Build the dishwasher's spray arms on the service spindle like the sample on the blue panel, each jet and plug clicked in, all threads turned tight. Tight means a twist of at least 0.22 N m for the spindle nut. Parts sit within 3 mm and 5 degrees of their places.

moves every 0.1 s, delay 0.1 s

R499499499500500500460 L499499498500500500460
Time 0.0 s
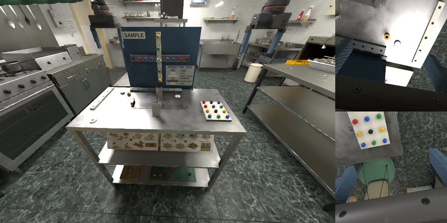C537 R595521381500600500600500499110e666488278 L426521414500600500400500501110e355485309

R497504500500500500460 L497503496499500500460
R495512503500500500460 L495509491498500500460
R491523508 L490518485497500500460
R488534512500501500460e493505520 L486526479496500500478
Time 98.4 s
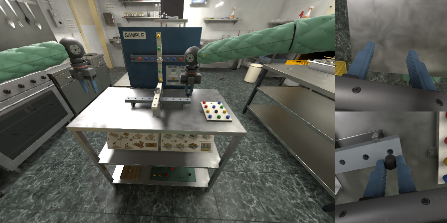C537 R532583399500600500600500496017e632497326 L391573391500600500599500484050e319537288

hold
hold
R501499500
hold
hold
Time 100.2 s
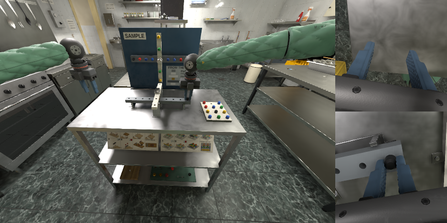C537 R532590400500600501600500496017e632500329 L391574392500600500599500484050e320537289

R501498499
R501496499
hold
hold
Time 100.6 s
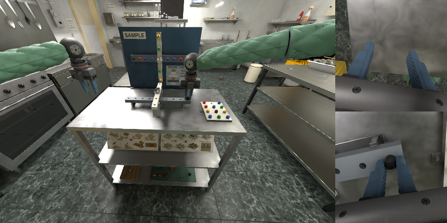C537 R532590399500600500600500496017e632500327 L391574391500600500599500484050e320537289

hold
hold
R501497498500500500515
R501498498
hold
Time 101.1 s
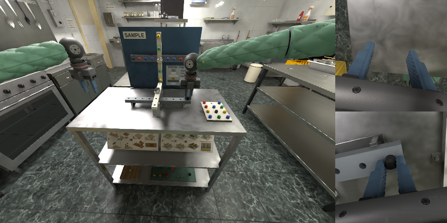C537 R532590399500600501600500496017e632500327 L391574391500600500599500484050e319537288

R501498499
R501497500
R501496499
R501490499
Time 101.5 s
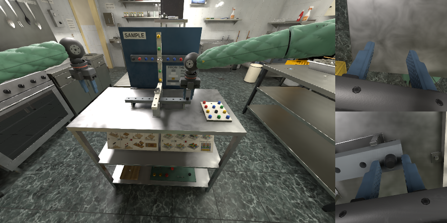C537 R532589399500600500600500496032e632500327 L391574391500600500599500484050e319537288

R503483498
R510483497e501497497
R519488495e507499494
R531495493e518505489
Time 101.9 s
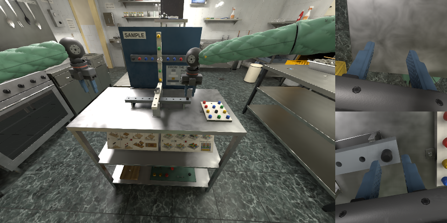C537 R534583399500600500600500496032e633498325 L391573391500600500599500484050e320537288

R541501492500501500500e524509486
R547509491e528514484
R545514491e526516485
R536520493e519517491
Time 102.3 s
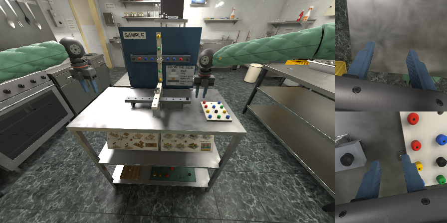C537 R552586395500600500600500495032e645500317 L391573391500600500599500484050e319537289

R526524494e513517497
R515527496e505514503
R507525498
R503519499
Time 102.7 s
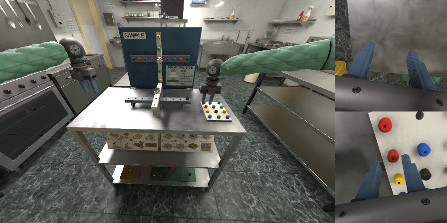C537 R561597394500600500600500495032e653506312 L391573391500600500599500484050e319537289

R501512499
hold
hold
R501498499
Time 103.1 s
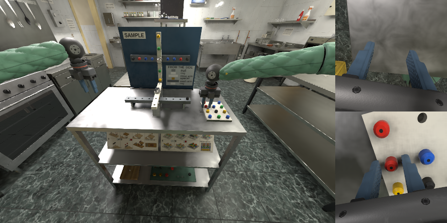C537 R561602394500600500600500495032e653509313 L391573391500600500599500484050e319537288

hold
R501499499500500500468
hold
hold
hold
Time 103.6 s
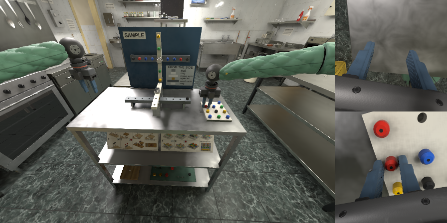C537 R561602394500600500600500495018e653509313 L391573391500600500599500484050e319537288

R501497499
R501489499
R500480499
R496471500e493490502
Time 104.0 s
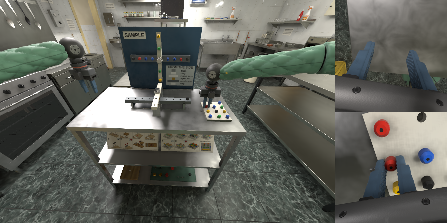C537 R561599394500600500600500495017e653507312 L391573391500600500599500484050e319537288

R490466501e489487505
R481466502e483487510
R472471503e476487516
R462479505e468488523
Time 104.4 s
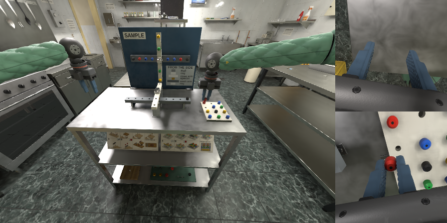C537 R556586395500600500600500495017e650502313 L391573391500600500599500484050e319537289

R455483507e463490527
R450489507e459493530
R450494507e457495530
R456499506e461499527
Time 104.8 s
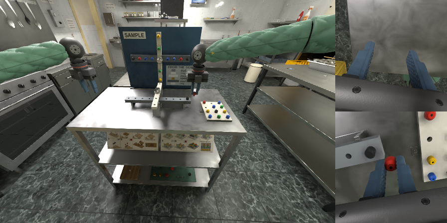C537 R535579398500600500600500495017e632495325 L391573391500600500599500484050e319537288

R465504504e467504524
R479508502e478507518
R489509501e485508513
R497506500e491508509
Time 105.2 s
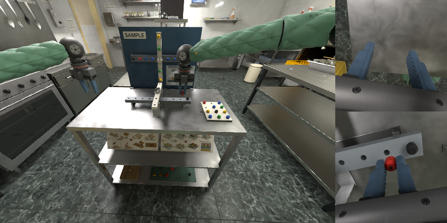C537 R522581400501600500600499495017e624495330 L391574391500600500599500484050e320537288

Re494506507
hold
hold
R500504498
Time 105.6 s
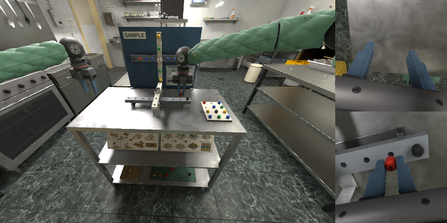C537 R521583400500600500600500495017e623496331 L391573391500600500599500484050e319537288

R500509498
R501510499
R501509499
R501510499
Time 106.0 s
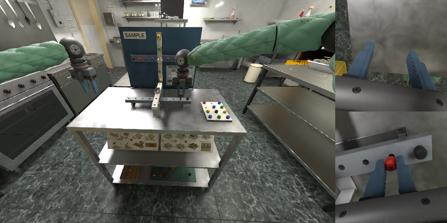C537 R520587400500600500600500495017e623498332 L391574391500600500599500484050e320537288

R501511498
R501511499e494507507
R501510499
hold
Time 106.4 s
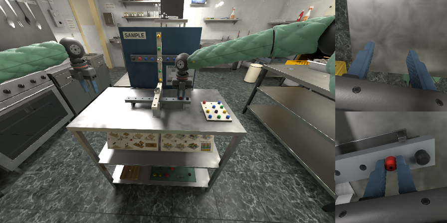C537 R520590400500600500600500495017e623499333 L391573391500600500599500484050e319537289

hold
R501505499
R501501499
R501499499
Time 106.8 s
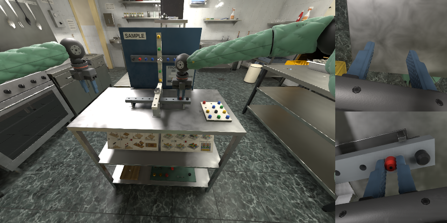C537 R521590401500600500600500495017e622499334 L391574392500600500599500484050e320537289

R500497499
R500497498
hold
hold
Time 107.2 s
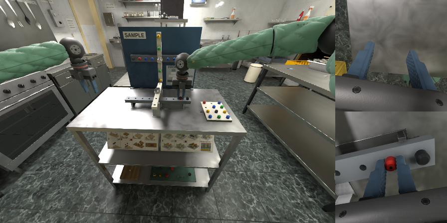C537 R520590400500600500600500495017e622499333 L391574391500600500599500484050e319537288

R500498498500500501515
hold
hold
R501498499500500500500
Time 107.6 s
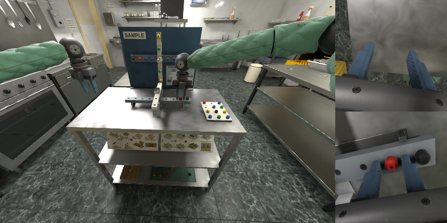C537 R520590400500600500600500495032e623499333 L391573391500600500599500484050e319537288

hold
R502496499
R502489499
R502483498
R506483494
